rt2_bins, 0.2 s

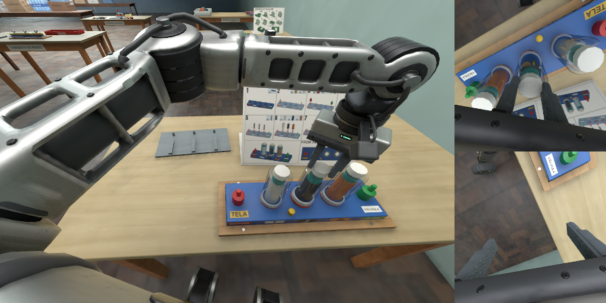R 330 -431 228, 1 0 -100, 100 9 1, 110. L 390 -131 182, 1 0 -100, 37 93 0, 34. Base. Head 15 46. Camera 118 21 463, 67 18 -72, 26 -97 0

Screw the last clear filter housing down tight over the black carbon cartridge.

0 128 128 128 128 128 128 0 128 128 128 129 128 48 194 128 128 128 128 128
